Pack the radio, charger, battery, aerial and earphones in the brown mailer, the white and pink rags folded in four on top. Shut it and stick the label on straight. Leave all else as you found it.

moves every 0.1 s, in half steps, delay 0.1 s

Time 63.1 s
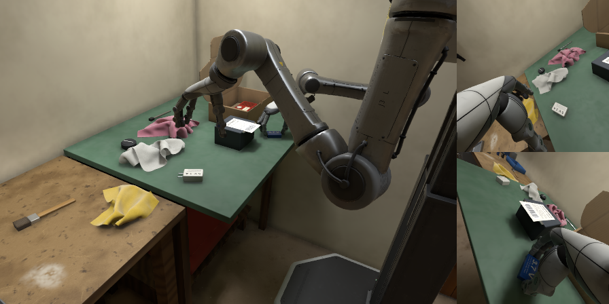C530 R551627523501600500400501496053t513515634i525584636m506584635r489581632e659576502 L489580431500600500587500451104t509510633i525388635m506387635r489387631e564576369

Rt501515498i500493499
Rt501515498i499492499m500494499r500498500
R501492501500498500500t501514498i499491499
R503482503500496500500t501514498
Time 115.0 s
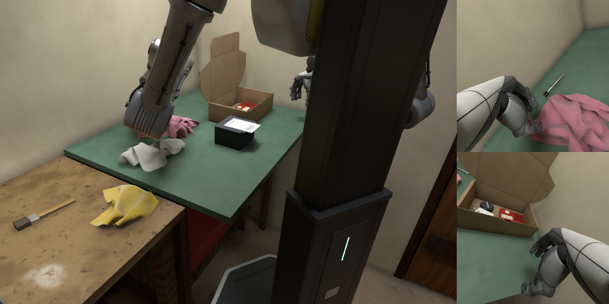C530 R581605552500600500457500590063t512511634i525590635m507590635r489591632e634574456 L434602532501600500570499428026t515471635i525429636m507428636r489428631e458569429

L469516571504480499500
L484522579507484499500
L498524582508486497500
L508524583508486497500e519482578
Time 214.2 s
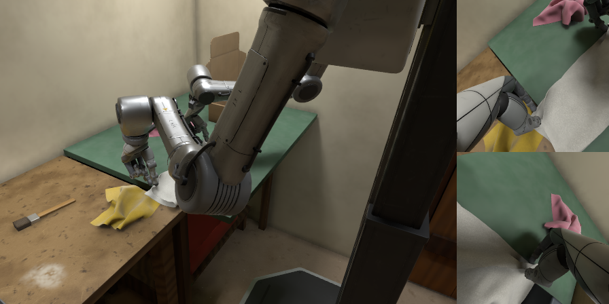C530 R483625499547588497422543546015t515530634i517573636m507548578r489543570e567570498 L451625433537591479567459438013t515470634i517428635m507454579r489456569e498570355

Rt500498500i500501500m500499502r500500502 Lt500502500i500498500m500499502r500501502
hold
Li500502500
hold
hold
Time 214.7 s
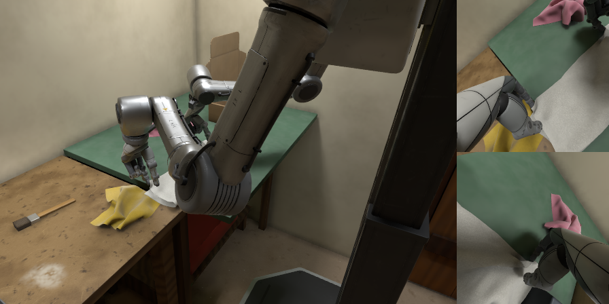C530 R483625499547588497422543546017t515528634i517574636m507547579r489543571e567570498 L451625433537591479567459438017t515472634i516426635m507453580r489457571e498570355

R499492501 L499492501
R496482501 L494484503
R493472501 L490472504
R493466504 L489464506
R499458507499498504500 L497460503504506504500
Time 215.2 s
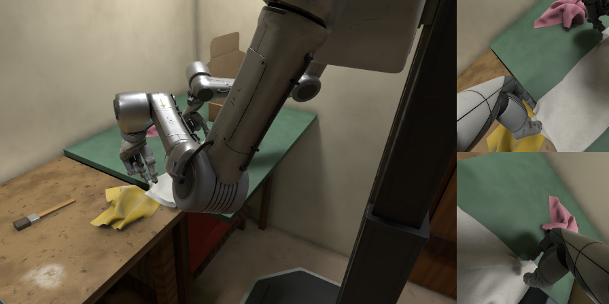C530 R481621500547588497422543546017t515528634i517574636m507547580r489543571e565569499 L449621434537591479567459438017t515472634i516426635m507453580r489457571e496569356

R503450508497498511500 L507460499510512510500
R511448508494498517500 L514464494514516514500
R520450508493498521500 L517466491514520517500
R521450510495498523500 L518468490516520518500
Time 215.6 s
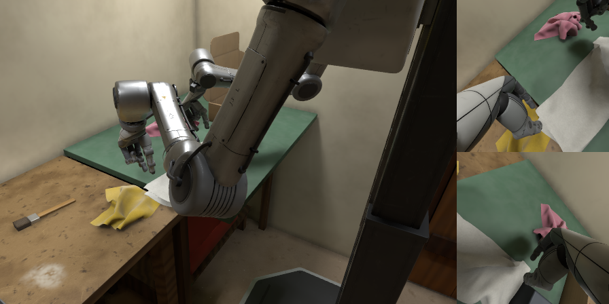C530 R482610502538593495417536543017t515528634i517574636m507547580r489543571e572570502 L449613434527595483563469429017t515472634i516426635m507453580r489457571e498569349

R521452510494498520500 L518470490517520517500
R518456510494500517500e535500515 L518472490516520515500
R516462507494500514500 L515476490513516513500
R513472507496498513500 L513484493510512510500
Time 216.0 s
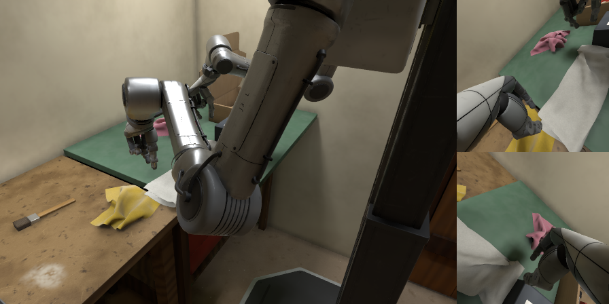C530 R486601504523597491413525542017t515528634i517574636m507547580r489543571e581571504 L453607432512599492555486417017t515472634i516426635m507453580r489457571e502568339

R509480503497498509500 L510488496507508507500
R506490503499500504500
L501498499501502501500
hold
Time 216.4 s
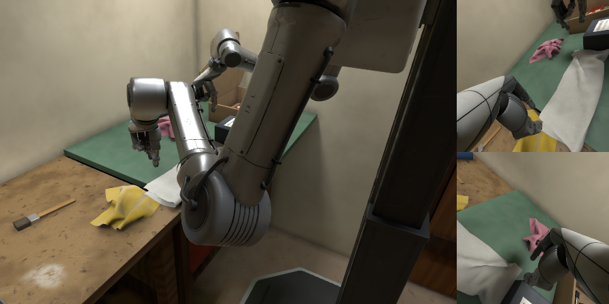C530 R487597504518598490411521540017t515528634i517574636m507547580r489543571e583571505 L454605431508600495551492414017t515472634i516426635m507453580r489457571e503568336

R501498499 L501498499
hold
hold
hold
R507498501 L503500497503502500500t499504500i500496500
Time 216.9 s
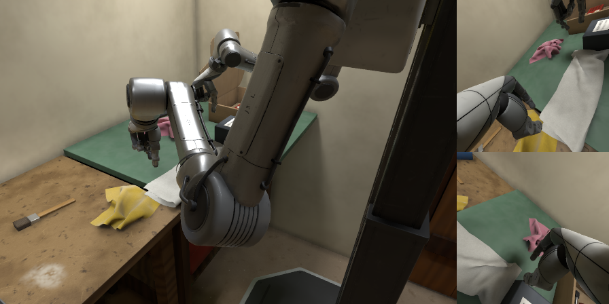C530 R487597504518598490411521540017t515528634i517574636m507547580r489543571e583571505 L454605431507600496550492414017t515472634i516426635m507453580r489457571e503568336

R511496506501500501500 L503504494506508500500t499506500i500494500
R520494508501498504500 L503506491510512501500i500495500
R526494511501498504500 L503510489514516503500
R531492514501498504500 L506514486517520503500
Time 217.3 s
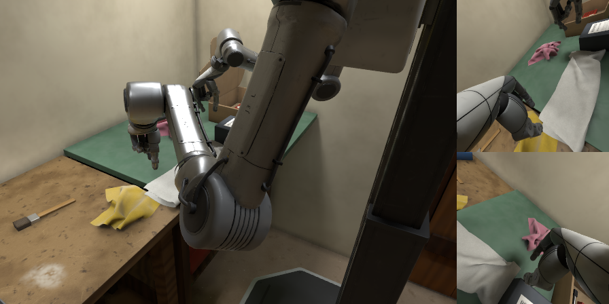C530 R489597506516598491410519540017t515528634i517574636m507547580r489543571e588571506 L454606430507600501544497410025t514478634i516421635m507453581r489457571e504566331

R534492517501498504500 L504514484517522503500
R537492517503498506500 L503514483517524503500
R534492517503498506500 L504516484520524503500
R534492517501498504500 L504516484520524503500
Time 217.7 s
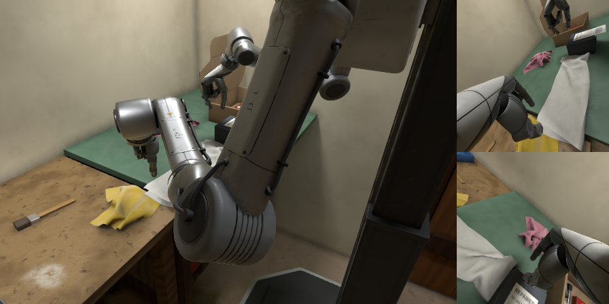C530 R496595510513599493409514539017t515528634i517574636m507547580r489543571e597570507 L454610427505599512528510405026t514478634i516420635m507453581r489457571e502561321

R537492517503498506500 L503516483520524503500
R535492518503498506500 L503514483520522503500
R535492518503498503500 L504514484518522501500
R535492518504496504500 L503516486518524501500
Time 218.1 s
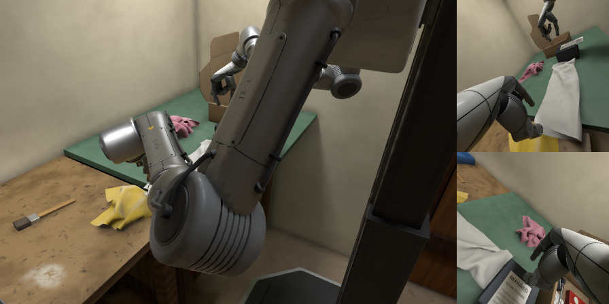C530 R503594513509599495408510538017t515528634i517574636m507547580r489543571e605569508 L455613425506597524513523403026t514478634i516420635m507453581r489457571e498555315

R535492518503496506500 L500516483518524501500
R537492517503498506500 L500516483518524501500
R537492517503498506500 L501514484520524503500
R535492518501498504500 L503514486520524503500
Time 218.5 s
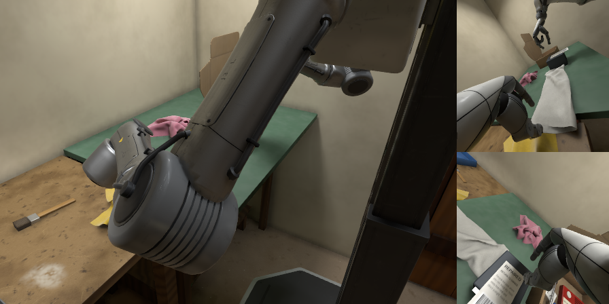C530 R511592517505600498407506536017t515528634i517574636m507547580r489543571e617566510 L455617422510592537493538408026t514478634i516420635m507453581r489457571e489548312

R534492517501498504500 L504514487518524501500
R533492515501498504500 L503514489516522501500
R528494514503498506500 L504512490513520501500
R521496510 L503508491510514501500
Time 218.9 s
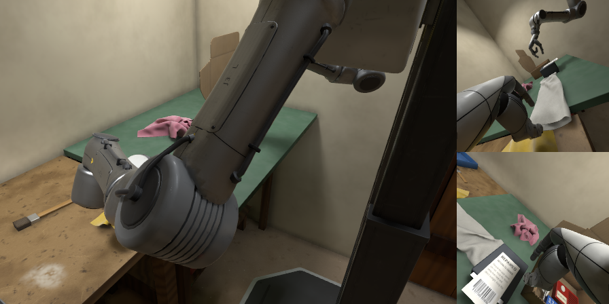C530 R518590521502600499406502534017t515528634i517574636m507547580r489543571e626563510 L455620419515587547477549416026t514478634i516420635m507453581r489457571e490552317

R516496507 L501504496508510500500
L503502497
L501500499
hold
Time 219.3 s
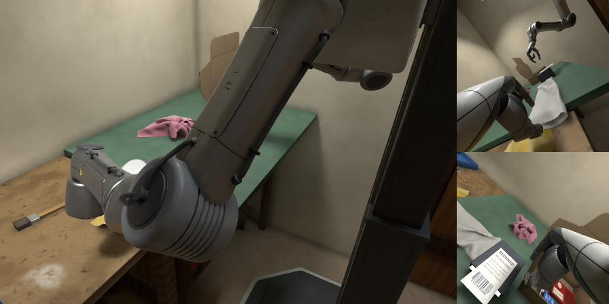C530 R520590523501600500406501534017t515528634i517574636m507547580r489543571e628562510 L456621418518585550472553420026t514478634i516420635m507453581r489457571e490553319

hold
L503502500
L504506501
L507510504
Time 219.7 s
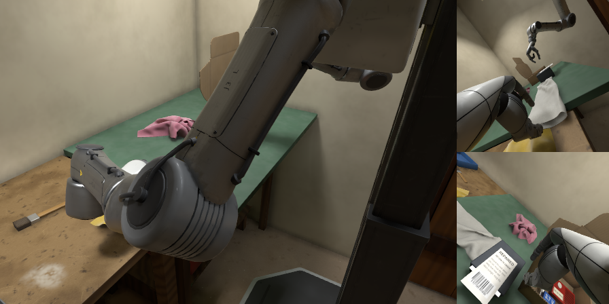C530 R520590523501600500406501534017t515528634i517574636m507547580r489543571e628562510 L456622418518585550472553420026t514478634i516420635m507453581r489457571e490553319

L509514506
L510518507
L510520507
L510520507
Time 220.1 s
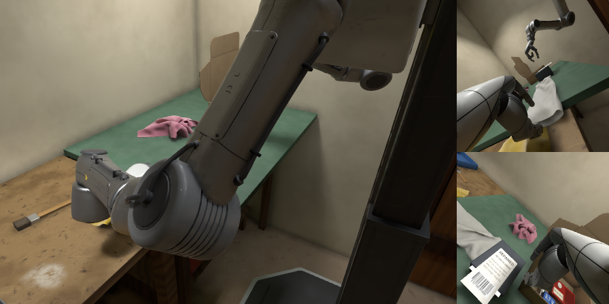C530 R520590523501600500406501534017t515528634i517574636m507547580r489543571e628562510 L457625420518585550472553420026t514478634i516420635m507453581r489457571e491555321

L511520508
L513520510
L513516513499500501500
L511510514
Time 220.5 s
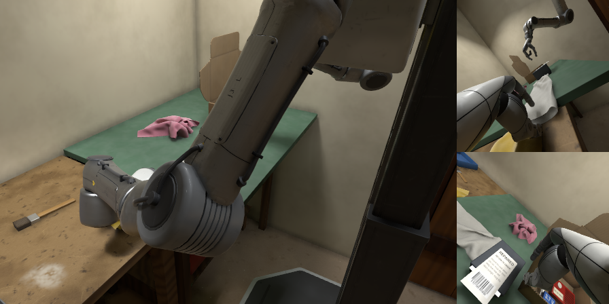C530 R520590523501600500406501534017t515528634i517574636m507547580r489543571e628562510 L459630422518585550472553420026t514478634i516420635m507453581r489457571e493558324

L511504514e494502509
L511504511
L509504508
Lt499503501
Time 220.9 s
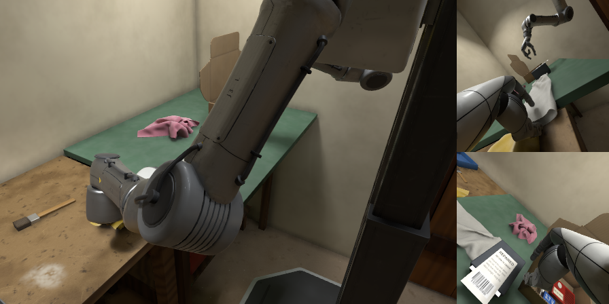C530 R520590523501600500406501534017t515528634i517574636m507547580r489543571e628562510 L461631425517585549472552420023t514476633i516420635m507453581r489457571e492558325

Lt499504501
R503498500 Lt499505501
hold
Lt500501501i500502500
Lt501497501i500505500
hold
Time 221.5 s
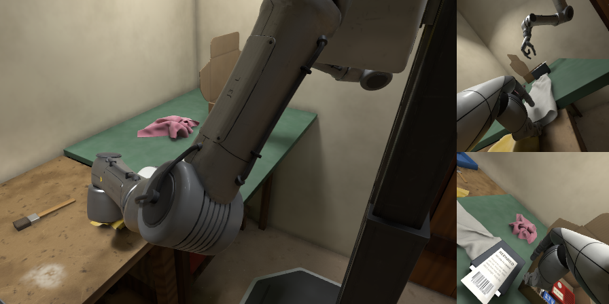C530 R520590523501600500406501534017t515528634i517574636m507547580r489543571e628562510 L461631425517585549472552420021t514474634i516422635m507453581r489457571e492558325

Lt501496500i500505500
Lt501496500i500505500
L503500500t501496500i500505500
Lt501496500i500505500
